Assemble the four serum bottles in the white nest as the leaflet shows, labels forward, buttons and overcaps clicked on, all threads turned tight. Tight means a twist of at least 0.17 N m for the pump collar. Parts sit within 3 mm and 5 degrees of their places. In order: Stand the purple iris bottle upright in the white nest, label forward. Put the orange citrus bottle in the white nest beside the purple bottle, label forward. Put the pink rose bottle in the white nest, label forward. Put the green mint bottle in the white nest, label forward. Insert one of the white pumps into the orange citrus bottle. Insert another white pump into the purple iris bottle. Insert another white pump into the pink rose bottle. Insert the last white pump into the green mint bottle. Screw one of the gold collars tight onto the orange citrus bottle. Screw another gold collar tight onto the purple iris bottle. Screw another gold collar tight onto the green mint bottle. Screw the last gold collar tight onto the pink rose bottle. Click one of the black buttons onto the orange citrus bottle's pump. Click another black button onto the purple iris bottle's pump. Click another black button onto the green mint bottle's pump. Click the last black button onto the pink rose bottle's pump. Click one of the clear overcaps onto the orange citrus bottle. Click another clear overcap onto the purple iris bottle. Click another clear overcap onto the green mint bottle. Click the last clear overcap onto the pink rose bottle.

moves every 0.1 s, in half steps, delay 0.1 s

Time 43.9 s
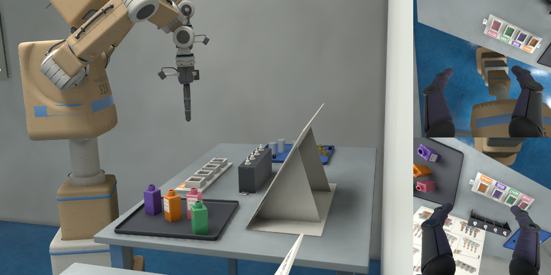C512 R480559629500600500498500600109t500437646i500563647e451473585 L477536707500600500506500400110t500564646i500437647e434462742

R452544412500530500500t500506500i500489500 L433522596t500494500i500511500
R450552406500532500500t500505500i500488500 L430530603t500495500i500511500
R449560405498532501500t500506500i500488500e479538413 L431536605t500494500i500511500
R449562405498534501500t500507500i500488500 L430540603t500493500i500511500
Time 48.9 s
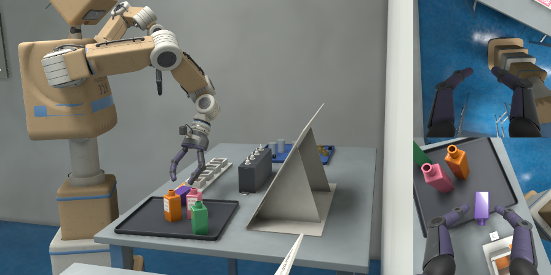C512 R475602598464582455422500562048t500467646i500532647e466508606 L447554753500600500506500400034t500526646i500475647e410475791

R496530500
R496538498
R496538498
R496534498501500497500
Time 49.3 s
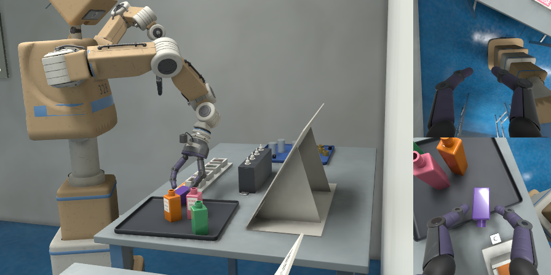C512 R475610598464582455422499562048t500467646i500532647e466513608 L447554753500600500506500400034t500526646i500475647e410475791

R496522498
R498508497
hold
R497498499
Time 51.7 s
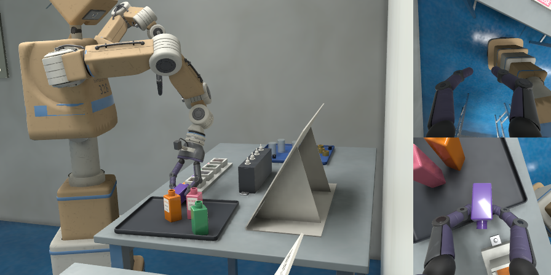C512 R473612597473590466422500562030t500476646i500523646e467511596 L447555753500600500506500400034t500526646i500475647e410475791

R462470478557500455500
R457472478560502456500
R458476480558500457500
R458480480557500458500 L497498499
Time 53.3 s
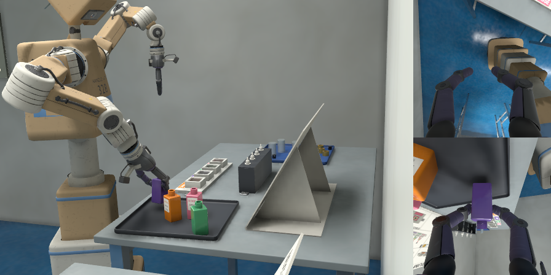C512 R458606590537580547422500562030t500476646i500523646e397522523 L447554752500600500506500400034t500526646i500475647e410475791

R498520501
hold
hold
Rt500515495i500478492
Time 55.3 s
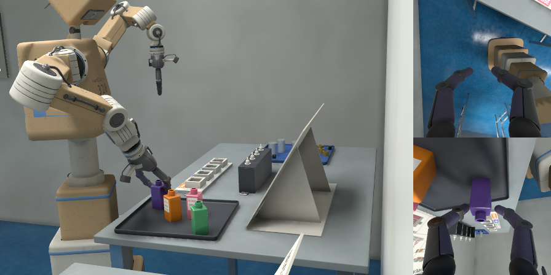C512 R458603590530586541421499561048t500467646i500532646e408519524 L447554752500600500506500400034t500526646i500475647e410475791

R503448498439494542500
R504460500445496537500e670428603
R500474500459496526500e615436586
R497486499480498514500
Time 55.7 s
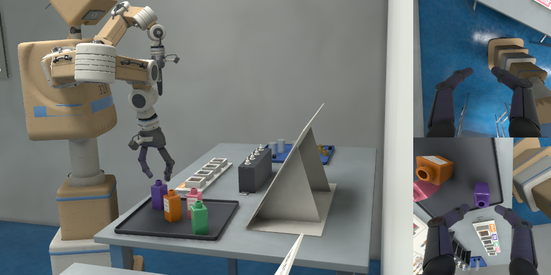C512 R458596590506599510419499558048t500467646i500532646e436509536 L447555752500600500506500400034t500526646i500475647e410475791

R496494498
R498498497498500501500
R499498498
hold
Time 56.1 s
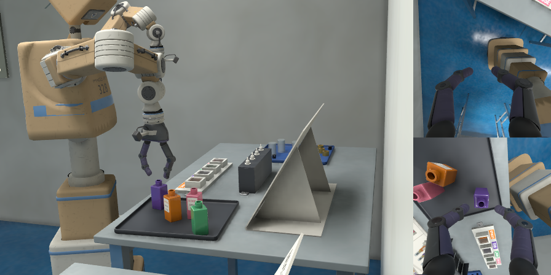C512 R457594589500600501418499557048t500467646i500532646e442505542 L446554752500600500506500400034t500526646i500475647e410475791

R498504501
R498516501
R497530499
R499542498
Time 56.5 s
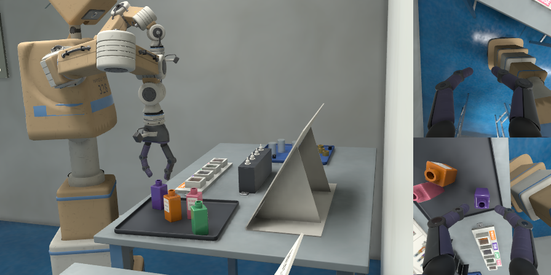C512 R458596589500600500418499557048t500467646i500532646e443506543 L447554752500600500506500400034t500526646i500475647e410475791

R498546501
R497540499
R497526499
R497510499
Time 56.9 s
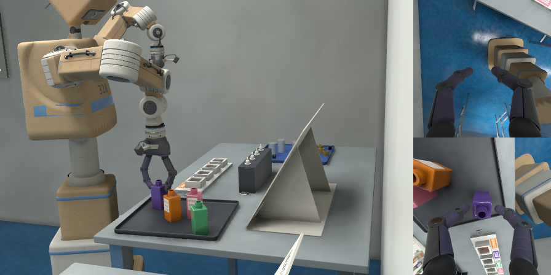C512 R458605589499600500418499557048t500467646i500532646e445512544 L447554752500600500506500400034t500526646i500475647e410475791

hold
hold
hold
R498498501
R499498503
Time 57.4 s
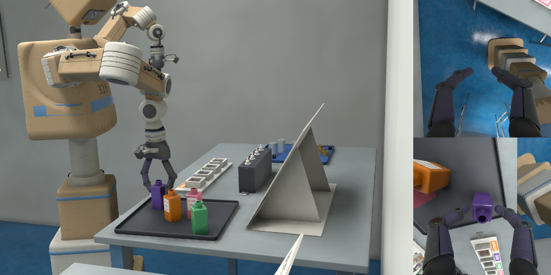C512 R458607589500600500418500557048t500467646i500532646e445513544 L447554752500600500506500400034t500526646i500475647e410475791

hold
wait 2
Rt500505500i500495500
hold
Rt500505500
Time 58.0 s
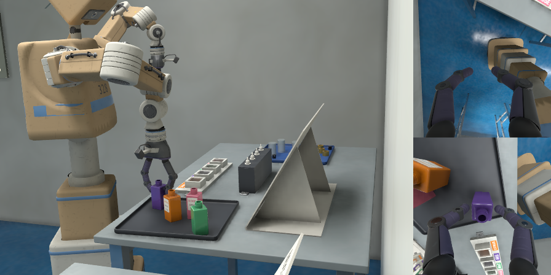C512 R458607589500600500418500557046t500468646i500531646e445513544 L447554752500600500506500400034t500526646i500475647e410475791

R498496501t500505500i500495500
Rt500505500i500495500
Rt500505500
Rt500501500i500499500
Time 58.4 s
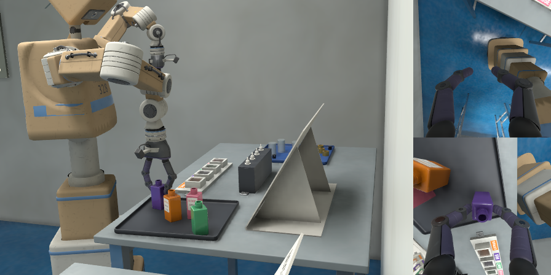C512 R458607589500600500418500557034t500475646i500525647e445513544 L447554752500600500506500400034t500526646i500475647e410475791

Rt500505499i500493498
Rt500510497i500485495
Rt500514495i500480493
hold
Ri500480494
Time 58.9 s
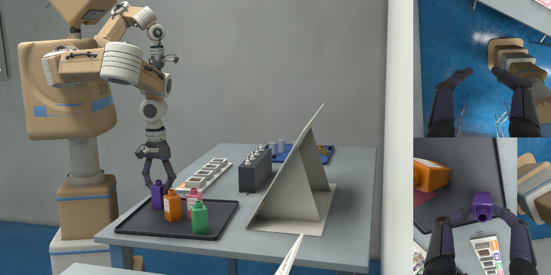C512 R458607589500600500418500557030t500477646i500524646e445513544 L447554752500600500506500400034t500526646i500475647e410475791

Rt500513496
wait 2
R504484511500490500500
R512472528500474500500
R527464554500450500500e541468550
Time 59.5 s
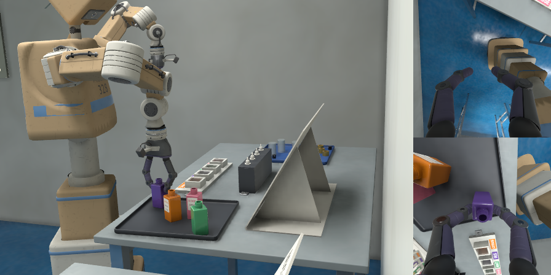C512 R459604592500600501414499550030t500477646i500524646e447511546 L447554752500600500506500400034t500526646i500475647e410475791

R539460579500430500500
R551458600499416498500
R555462611499406498500
R556468613500404500500
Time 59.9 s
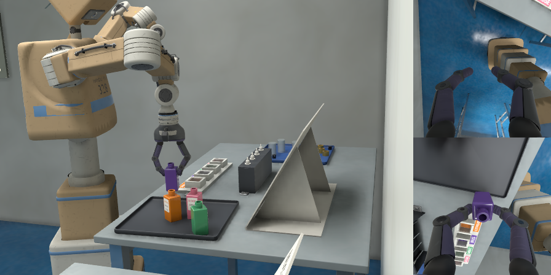C512 R468598609500600500400500503030t500477646i500524646e456506559 L447554752500600500506500400034t500526646i500475647e410475791

R554474610502406499500e533476613
R556480613502404499500e525478619
R553486608502406499500e515486618
R551494604502410499500e506492619
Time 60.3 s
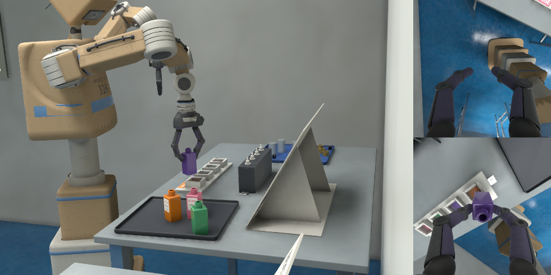C512 R480593632499600499421499438030t500477646i500524646e464501584 L447554752500600500506500400034t500526646i500475647e409475791

R545506590502422499500
R534514563503442498500
R520520535502462496500
R508516509501482497500
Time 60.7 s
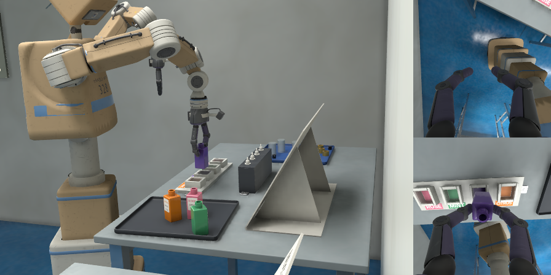C512 R489595650499600500461499408030t500477646i500524646e464501606 L447555753500600500506500400034t500526646i500475647e410475791

hold
hold
R497496499502500499500
R497498499
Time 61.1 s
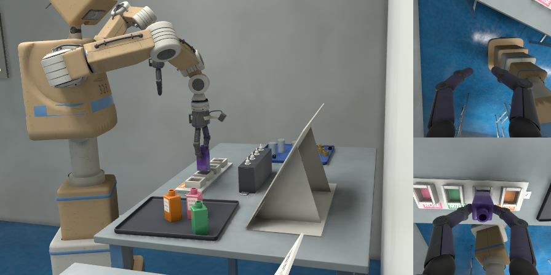C512 R489597650500600500466500406030t500477646i500524646e464502608 L447554752500600500506500400034t500526646i500475647e410475791

R498506497
R497514495
R497522495500498500500
R496526498
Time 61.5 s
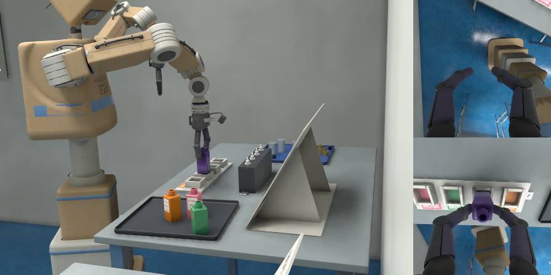C512 R489600650500600500466500406030t500477646i500524646e465504608 L447555752500600500506500400034t500526646i500475647e410475791

R497524499
R497520499
hold
R498500497
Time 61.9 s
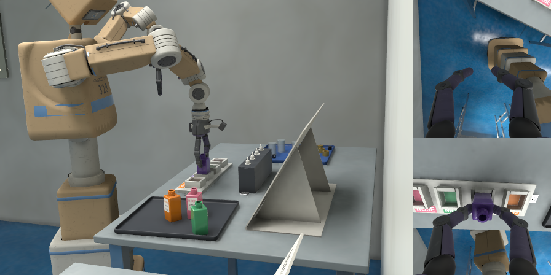C512 R489605650500600500467500406030t500477646i500524646e465507609 L447555753500600500506500400034t500526646i500475647e410475791

R498498497
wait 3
Rt500507498i500490497
Rt500501500i500499500
Rt500498500i500502500
Rt500496500i500504500
Rt500492500i500508500
Rt500492500
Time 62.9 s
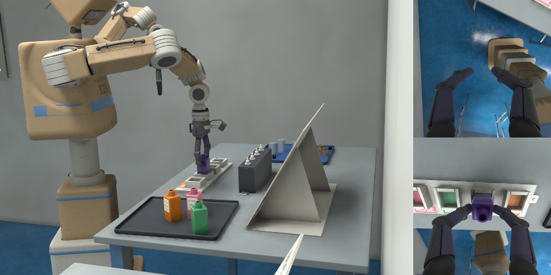C512 R489605650500600500467500406035t500474646i500526647e465507609 L447555753500600500506500400034t500526646i500475647e410475791

Rt500495500i500504500
hold
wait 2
R497486499
R497462499
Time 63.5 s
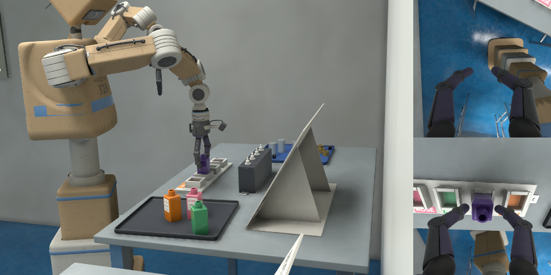C512 R489605650500600500467500406048t500467646i500532647e465507609 L447555753500600500506500400034t500526646i500475647e410475791

R497440490500506500500
R493428481500518500500
R487434454500538500500
R479448415500562500500
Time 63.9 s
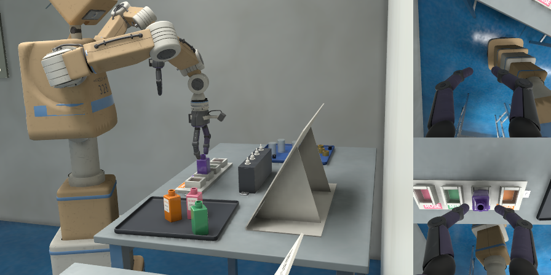C512 R489593648500600500458500409048t500467646i500532647e464499602 L447555753500600500506500400034t500526646i500475647e410475791

R472468384500582500500
R467482371498592501500e484492377
R465492368499594503500e471488383
R465498368499596503500e462494383
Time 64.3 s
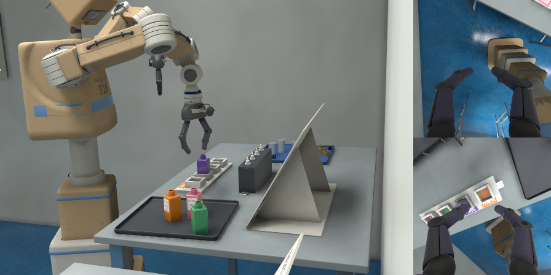C512 R483587624501600500414501448048t500467646i500532647e461496576 L447554752500600500506500400034t500526646i500475647e409476791

R465502368498596501500e455506385
R465506368498594501500e445514389
R466510365500596500500
R467512367498596501500
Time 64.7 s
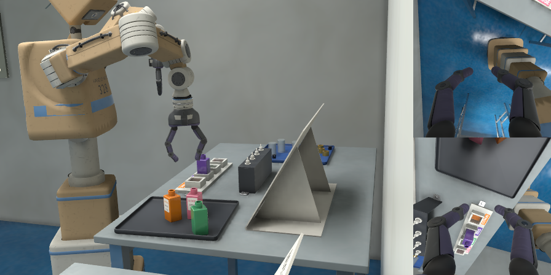C512 R477587600501600500400501506048t500467646i500532647e453497557 L447555752500600500506500400034t500526646i500475647e409476791

R467514371499592503500
R470516384498584501500
R475518408498570501500
R483518438498548501500
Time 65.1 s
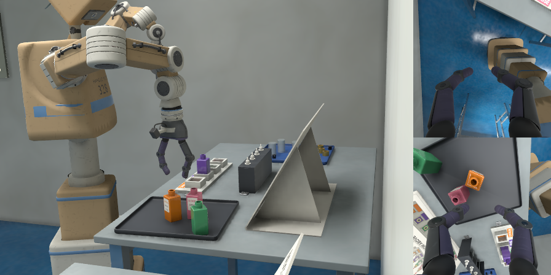C512 R470591571500600500430500572048t500467646i500532647e433505535 L447554752500600500506500400034t500526646i500475647e410476791

R490514467497526499500
hold
hold
R498496501500500500500
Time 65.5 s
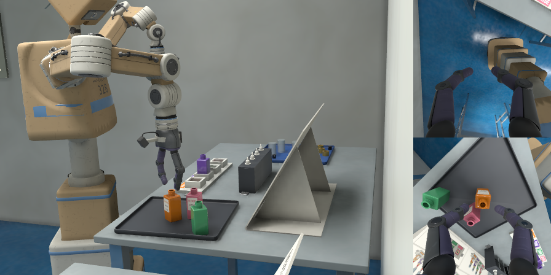C512 R469594564500600500444500583048t500467646i500532647e430507533 L447554752500600500506500400034t500526646i500475647e410475791

hold
hold
R498510504500502500500
R499522505500506500500
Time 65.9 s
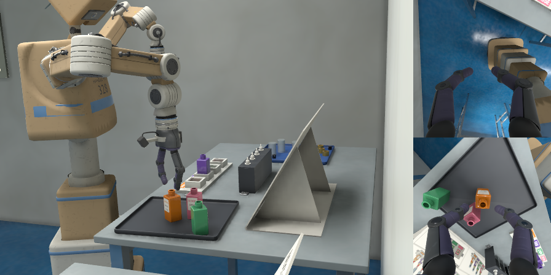C512 R469594564500600500444500583048t500467646i500532647e430507533 L447554752500600500506500400034t500526646i500475647e410475791

R500536504
R499544503e513512506
R498544501e513512506
R497534499e509512504
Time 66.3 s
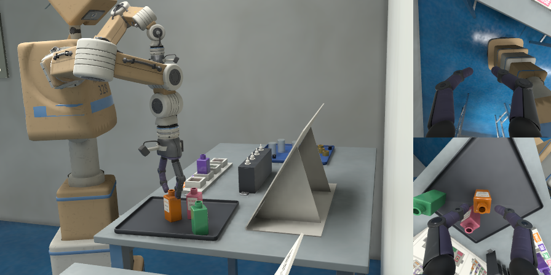C512 R469602565500600500446500584048t500467646i500532647e432509534 L447554752500600500506500400034t500526646i500475647e409476791

R498520501
hold
hold
hold
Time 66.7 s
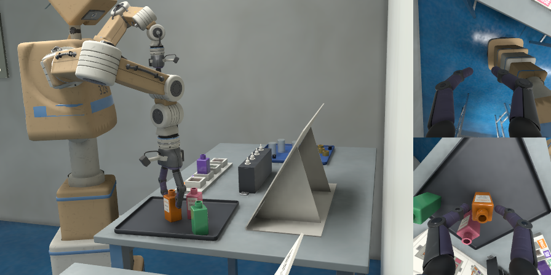C512 R469607565500600500446500584048t500467646i500532647e434511535 L447554752500600500506500400034t500526646i500475647e410475791

Rt500505500i500495500
hold
Rt500505500i500495500
Rt500505500i500495500
Rt500505500i500495500
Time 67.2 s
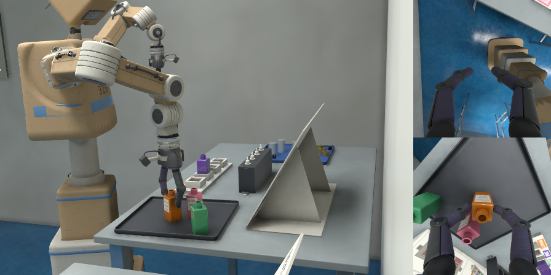C512 R469607565500600500446500584039t500472646i500528647e434511535 L447554752500600500506500400034t500526646i500475647e410476791

Rt500505500i500495500
Rt500501500i500499500
Rt500505498i500492497
Rt500510497i500484495
Rt500514495i500480493
hold
Rt500514495i500481493
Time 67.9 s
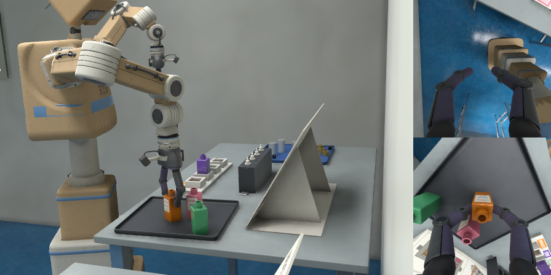C512 R469607565500600500446500584031t500476646i500523646e434511535 L447554752500600500506500400034t500526646i500475647e410475791

hold
Rt500513496
hold
R498490508500504500500
R500478521500510500500
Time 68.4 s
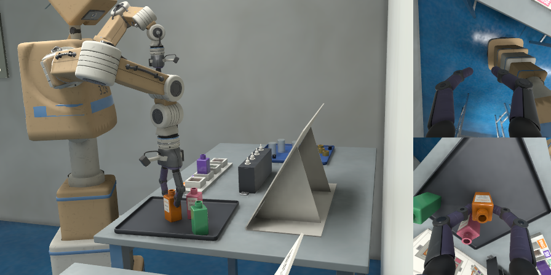C512 R469607565500600500446500584030t500476646i500524646e434511535 L447554752500600500506500400034t500526646i500475647e410475791

R508470546500520500500
R515466577500530500500
R519466600500538500500
R520470611500542500500
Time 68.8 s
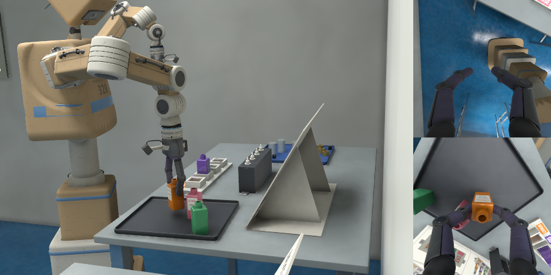C512 R472601580500600500465500594030t500476646i500524646e443508542 L447554752500600500506500400034t500526646i500475647e410475791

R521474617500546500500e572478585
R522478619500548500500
R523482616500548500500
R522486619502546499500e552484606
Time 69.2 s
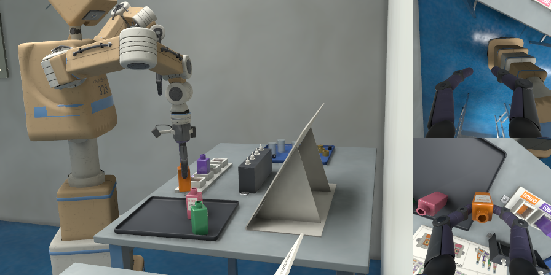C512 R477597601500600499494501600030t500476646i500523646e454505556 L447554752500600500506500400034t500526646i500475647e409476791

R522488614502544499500e542486605
R520492606502542499500e532498599
R516500588502536499500e522508582
R510506561502526499500
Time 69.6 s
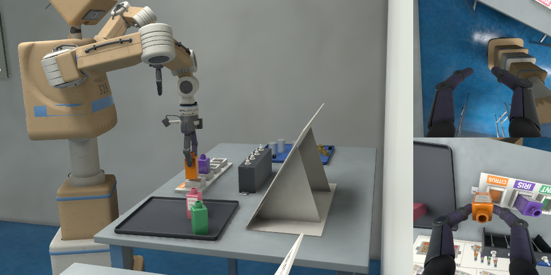C512 R482596625500600499525501597030t500476646i500524646e463503578 L447555752500600500506500400034t500526646i500475647e410475791

R505506532502514499500
hold
hold
hold
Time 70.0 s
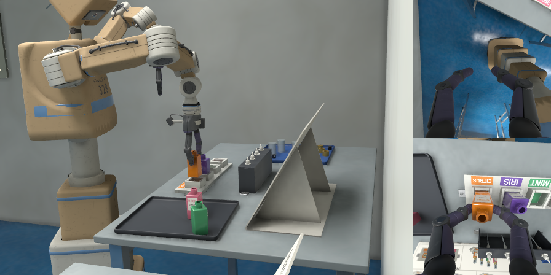C512 R483597632500600500534500594030t500476646i500523646e465505586 L447554752500600500506500400034t500526646i500475647e409476791

hold
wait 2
R497498495
hold
R498498497
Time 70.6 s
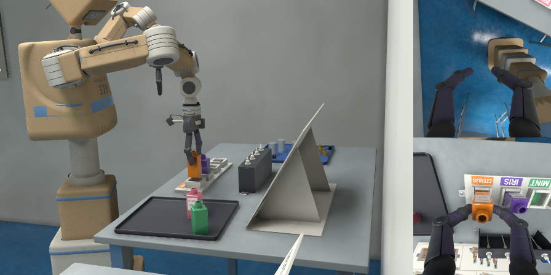C512 R483597631500600500534500594030t500476646i500523646e465505586 L447555753500600500506500400034t500526646i500475647e409476791

hold
hold
R498506497
R498514497
R498522497
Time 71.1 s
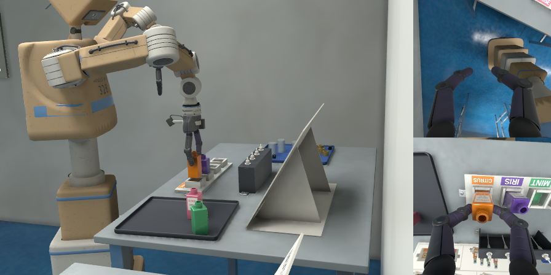C512 R483598631500600500534500594030t500476646i500523646e465506586 L447555753500600500506500400034t500526646i500475647e409476791

R496526498
R496526498
R499520498
R499510498
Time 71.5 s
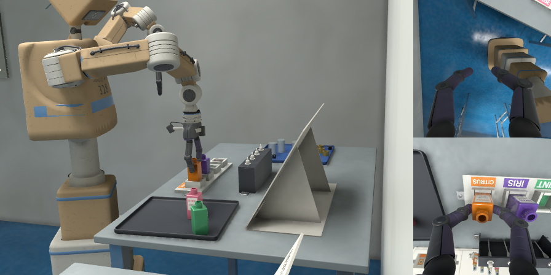C512 R483603631500600500534500594030t500476646i500524646e466509586 L447555752500600500506500400034t500526646i500475647e409476791

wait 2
R498498497t500507498i500490497
Rt500501500i500499500
Rt500498500i500502500
Rt500496500i500504500
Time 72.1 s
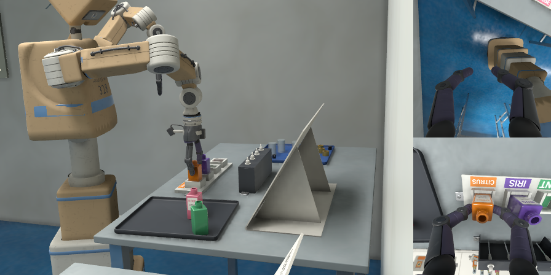C512 R483605631500600500534500594032t500476646i500525646e466510587 L447555752500600500506500400034t500526646i500475647e409476791

Rt500492500i500507500
Ri500507500
Ri500504500
hold
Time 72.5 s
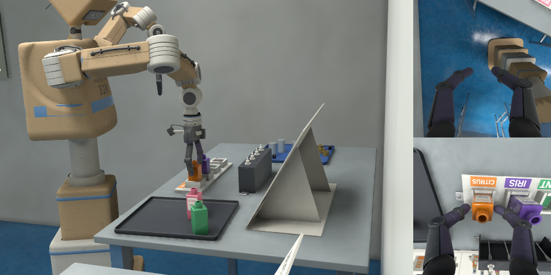C512 R483605631500600500534500594046t500468646i500531646e466510587 L447555752500600500506500400034t500526646i500475647e409476791

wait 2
R497488499
R497474499
R496450498
R499424498e491446496
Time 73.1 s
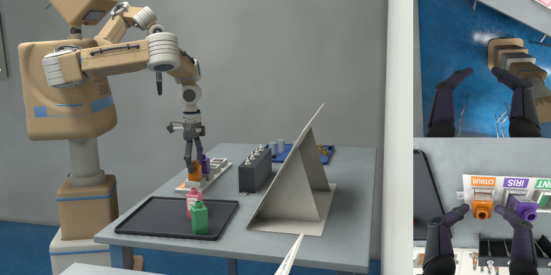C512 R483600631500600500534500594048t500467646i500532646e466507586 L447555752500600500506500400034t500526646i500475647e409476791

R499406498e484422500
R497404499e480424502
R496418498e482442501
R496442498e483454503
